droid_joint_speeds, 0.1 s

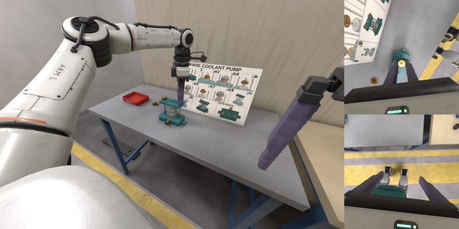R joints 125 24 -80 103 -52 104 -93, 318 -61 243, 0 0 -100, 0 -100 0, 128. L joints -53 144 48 63 124 -89 -33, 559 346 137, 0 0 -100, -75 -66 0, 25. Torso joints 280. Base. Camera 138 56 407, 64 52 -57, 63 -78 0

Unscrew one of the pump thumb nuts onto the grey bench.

[0.00, 0.00, 0.00, 0.00, 0.00, 0.00, 0.00, 0.00, 0.11, 0.08, -0.27, 0.00, 0.21, 0.10, 2.04, 0.89, 0.000, 0.000, 0.000, 0.00]
